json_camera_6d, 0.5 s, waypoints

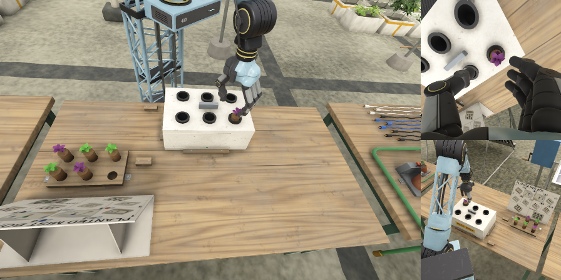R 87 -140 711, -9 61 79, 82 50 -29, 69, tips 0 -46 176, 30 45 178, 0 46 178, -30 45 178. Camera 716, 12 -58 -81
{"arm": {"position": [0.087, -0.140, 0.711], "rotation": [0.569, -0.620, 0.540, 0.817, 0.499, -0.289], "gripper": 0.069, "thumb": [0.000, -0.046, 0.176], "index": [0.030, 0.045, 0.178], "middle": [0.000, 0.046, 0.178], "ring": [-0.030, 0.045, 0.178]}}

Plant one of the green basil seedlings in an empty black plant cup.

{"arm": {"position": [-0.095, -0.094, 0.674], "rotation": [0.571, -0.622, 0.536, 0.816, 0.501, -0.288], "gripper": 0.073, "thumb": [0.000, -0.049, 0.176], "index": [0.030, 0.047, 0.178], "middle": [0.000, 0.047, 0.178], "ring": [-0.030, 0.046, 0.178]}}
